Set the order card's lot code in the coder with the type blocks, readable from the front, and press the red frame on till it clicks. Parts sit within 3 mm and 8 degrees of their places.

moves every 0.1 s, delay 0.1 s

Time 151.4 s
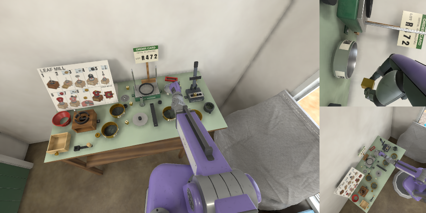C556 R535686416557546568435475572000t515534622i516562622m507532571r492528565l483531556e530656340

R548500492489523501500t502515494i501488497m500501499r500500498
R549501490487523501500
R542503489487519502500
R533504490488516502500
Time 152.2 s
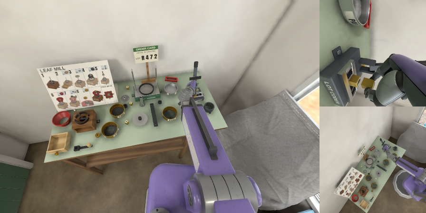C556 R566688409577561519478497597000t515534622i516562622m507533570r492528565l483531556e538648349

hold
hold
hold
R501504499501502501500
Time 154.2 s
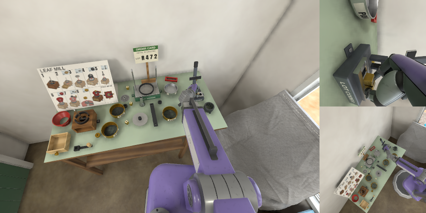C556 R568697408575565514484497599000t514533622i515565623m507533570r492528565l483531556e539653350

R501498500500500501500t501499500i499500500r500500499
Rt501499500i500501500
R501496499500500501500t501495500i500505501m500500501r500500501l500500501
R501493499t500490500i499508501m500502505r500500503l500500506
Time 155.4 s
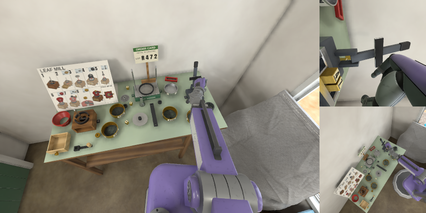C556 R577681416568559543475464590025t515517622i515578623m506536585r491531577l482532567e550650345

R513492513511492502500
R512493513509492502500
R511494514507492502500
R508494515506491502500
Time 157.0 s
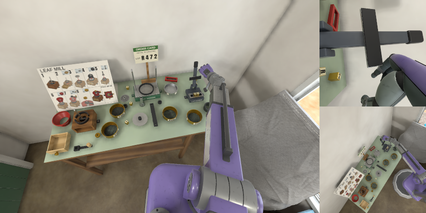C556 R581681448528568568430466563025t515517622i515578623m506537587r491531578l482532570e581648372

R489526519478480491500
R488527512480482491500
R489523506483485492500
R492517503488489494500
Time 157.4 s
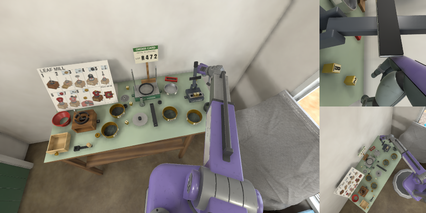C556 R576692454521582553412493547025t515517622i515578623m506537587r491531578l482532570e585646392

R496509501493494497500
hold
R500499499
hold
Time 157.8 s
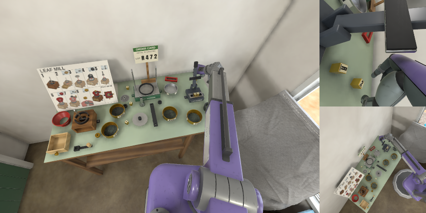C556 R575696455521586547409500541025t515517622i515578623m506537587r491531578l482532570e584646399

hold
R500499499
hold
R499499498
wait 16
R500507499500498500500t500501500i500505500
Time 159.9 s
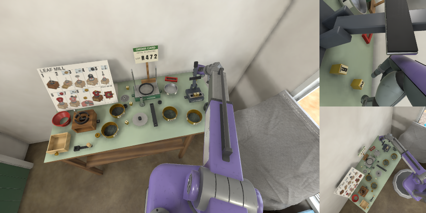C556 R574696454521586547409500541025t515517622i515578623m506537587r491531578l482532570e584646399

R499515499500496500500t500504500i500502500
R500517499500496500500t500508500i500497500
R500513499t500510500i500492500
R500509499t500510500
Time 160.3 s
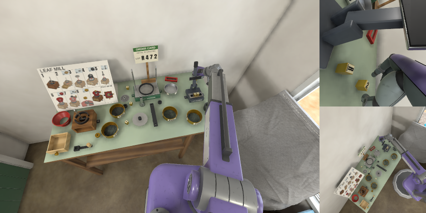C556 R574701455519586548407500537022t515521622i515580623m506537587r491531578l482532570e585650399

R500504499t500509500i500494500
R501501499t500507500i500493500
Rt500503500i500492499
R500499499t500503500i500492499
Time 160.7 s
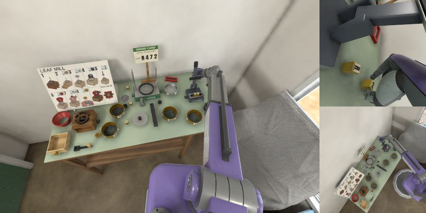C556 R574703454519586548407500537006t515532622i515570623m506537587r491531578l482532570e585652400

Ri500496500
Rt500501499i500501500
Rt501506497i501496499m500499498r500500498l501500499
Rt502511496i502490498m500498496r500499496l501499496
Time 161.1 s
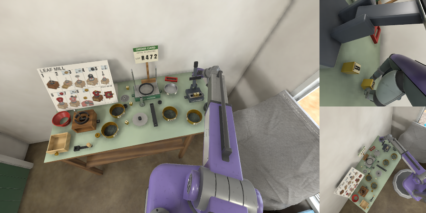C556 R574704454519586548407500537003t515534622i515566623m506537587r491531578l482532570e585653400

Rt502511496i502488498m500498496r500499496l502499496
R500497499t501510496m500498496r500499496l502499496
R500495499501500501500t501511496i501488497m500498496r500499496l502500496
R501486499501502503500t501513496i501487497m500499496r500499496l501499496
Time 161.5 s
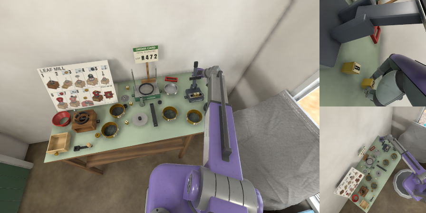C556 R574703454519586548407500537000t515535621i516564623m506534582r492530575l483531566e585652400

R502477498502506507500m500499496r500499496l501499496
R502476497503512513500i502488497m500499496r500499496l500499496
R503481496504517520500i502487497m500499496r500499496
R504486496505521524500m500499496r500499496
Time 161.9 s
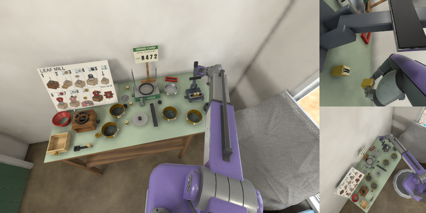C556 R574697454515586548411491544000t515535622i515564623m506533577r492529570l484530560e586649397

R504489495506522526500m500499496r500500496l500501499
R504490494506522526500
R505491493506521526500m500500497r500500497l500501499
R505492492506521526500
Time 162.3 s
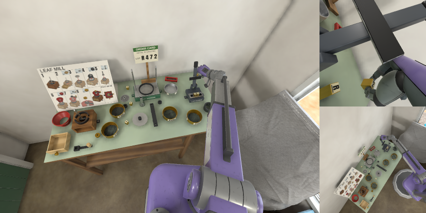C556 R575692453500585552436460565000t515535622i516564622m507532573r492528566l483531558e588653387

R505493491506521526500
R505494490506521526500m500500498r500501498
R505494490505521527500
R505495489505520527500
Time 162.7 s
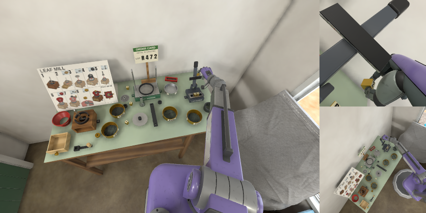C556 R577689450486578561477438575000t515535622i516564622m507532571r492528565l483531557e586659377

R505494489505520528500
R506495488505520528500
R506496488505519528500
R506497487504518528500
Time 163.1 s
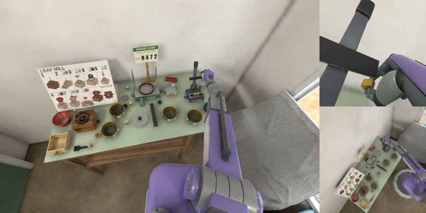C556 R578687446476566571523433570000t515535622i516564622m507532570r492529564l483531557e580664369

R506497487504518529500
R506497486505518529500
R506497486505517529500
R506497486505517529500
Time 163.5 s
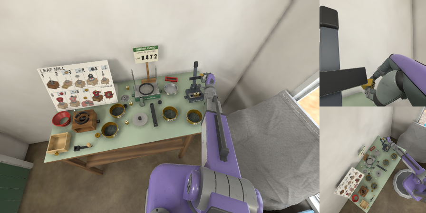C556 R581686441471551581564447556000t515535622i516564622m507532570r492529564l483531557e574667362

R505497487505517530500
R506497487506517530500
R505497487506517529500
R505497487506517529500
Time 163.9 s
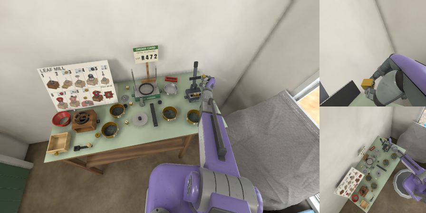C556 R583684437474533590591476535000t515535622i516564622m507532570r492529564l483531557e567667358

R504497487506517529500
R503497488507517530500
R503497488507518529500
R502497489507518529500
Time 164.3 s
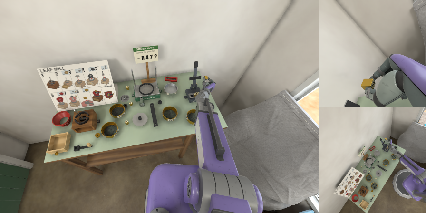C556 R585683432485516598598514512000t515535622i516564622m507532570r492529564l483531557e561664356

R501497488507518529500
R500498489507518529500
R500498489508518529500
R499499490508518528500
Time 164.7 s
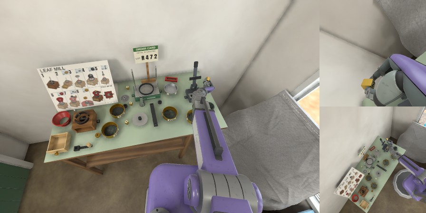C556 R586682427506505600586551492000t515536622i516564622m507532570r492529564l483531557e555659356

R499499491508518527500
R499499491509518527500
R498499492509519527500
R496500492509519527500
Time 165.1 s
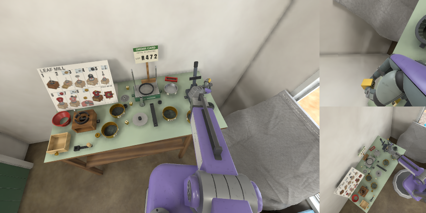C556 R586681423530500595556581482000t515536622i516564623m507532570r492529564l483531557e551653358

R495500492510519527500
R495501492511519526500
R495501493511519526500
R495502494511520525500
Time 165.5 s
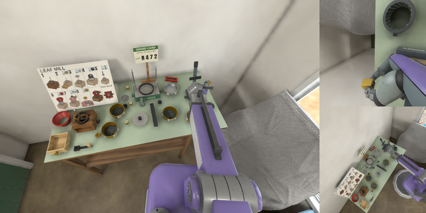C556 R585682420554503584518597485000t515536622i516565623m507532570r492529564l483531557e549647360

R494502494512520525500
R494502494512520525500
R494502494512520524500
R494502495513521524500
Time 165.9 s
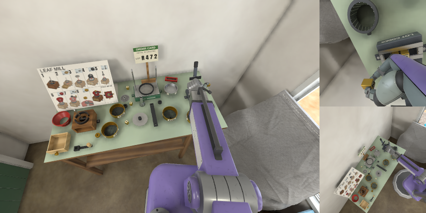C556 R583684417573513567481598502000t515536622i516565623m507532570r492529564l483531557e549643361

R494502496513521523500
R494502496513521523500
R494501495513521523500
R494501495514521522500
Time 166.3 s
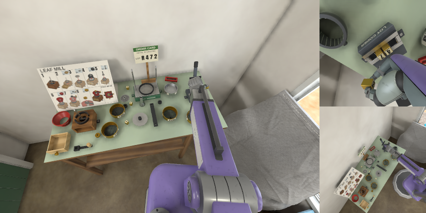C556 R581685415583529547454584528000t515536622i516565623m507532570r492529564l483531557e549640362

R494501496514522522500
R495500496514522522500
R495500496514522522500
R495500496514522522500
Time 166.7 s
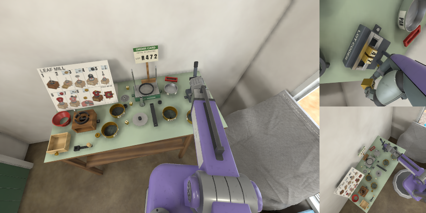C556 R578687412583548529445560558000t515536622i516565623m507532570r492529564l483531557e551638360

R495500496514522522500
R496499497514522521500
R496499496514522521500
R496499496513522521500
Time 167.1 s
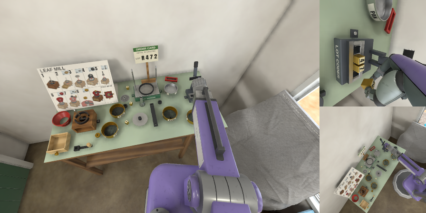C556 R575688411572568516454530583000t515536622i516565623m507532570r492529564l483531557e552638357

R497499496512520520500
R498499497510517517500
R499500498507512512500
R499499499504507507500
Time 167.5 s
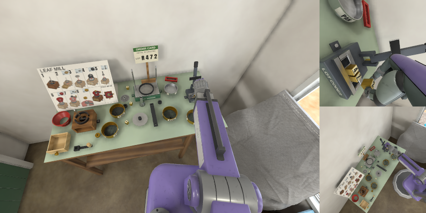C556 R573688409555583510474505597000t515536622i516564623m507532570r492529564l483531557e554638354

R500499499
hold
hold
hold
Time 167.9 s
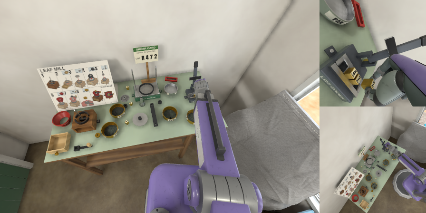C556 R573688409550586510480500598000t515536622i516564623m507532570r492529564l483531557e554638353

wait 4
R502505498502500501500
R503510497503500502500
R503512498503500502500
R501510499
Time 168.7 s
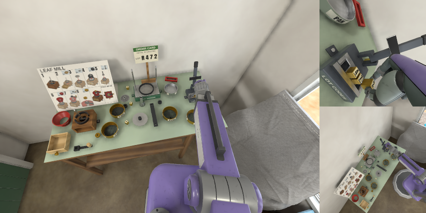C556 R573691409549586512480498598000t515536622i516564623m507532570r492529564l483531557e555640352

R501509499
R500508499
R501506500
R500505500t502512496r500500498
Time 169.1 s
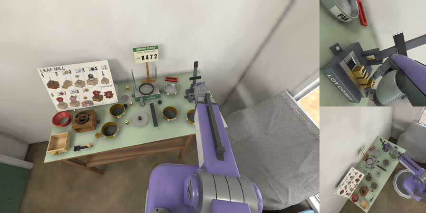C556 R574695409549586513480496598000t515536622i516564623m507532570r492529564l483531557e555644351

hold
R500501499
R501501499
hold
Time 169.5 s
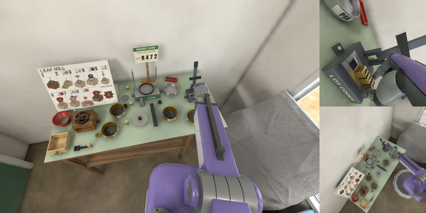C556 R573696409549586513480496598000t514536622i516565623m507532570r492529564l483531556e555645352

hold
R501500499500500502500t502506499i501493499r500500499
R501500500500500503500t500499500i500499500r500500501
Ri500501500r499500500
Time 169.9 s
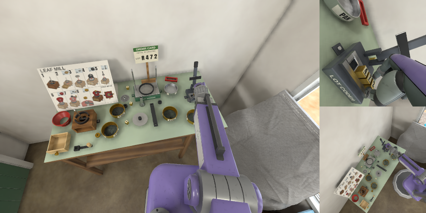C556 R573696409548587513480496598000t514536622i515565623m507532570r492529564l483531556e555645352

Rr500500499
R501500499499500501500t501499500i500501500r500500499
R501499499t501498500i500501500
R501497499500500501500t501494500i500505500m500500501r500500501
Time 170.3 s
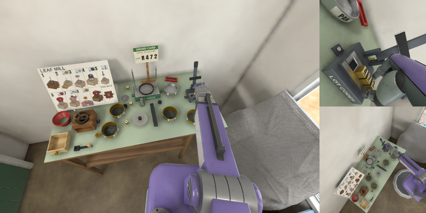C556 R573696409546588513480496598000t513535621i515567623m507532570r492529564l483531557e556644352

R501493499t502485500i500510500m500500503r500500503l500500502
R502484499499497497500t501484500i500512500m500502510r499501509l500500509
R502477499497494493500m500501507l500500506
R504480498495488485500m500503510l499501508
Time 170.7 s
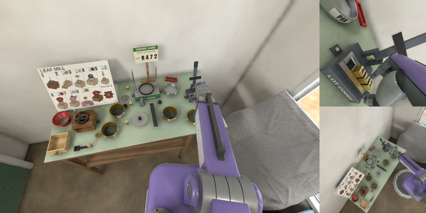C556 R574693409547588513479497598018t515522622i515576623m507533574r492529569l483531560e557642352

R505487497493483479500t500499501i499500500m500502507r500501503l500501506
R507494497491481475500i500498500m499502507r500501503l500501506
R507497497491480475500i500498500m500501503r500501503
R507498497491480474500m500501502
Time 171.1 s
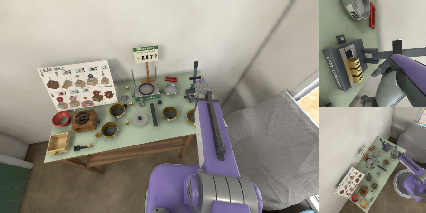C556 R576687408565574517461514591025t515517622i515579623m506535584r492530576l482531568e555638351

R507499496490479474500
R508499497490480474500l500501501
R509500497490480474500
R509500497491481474500
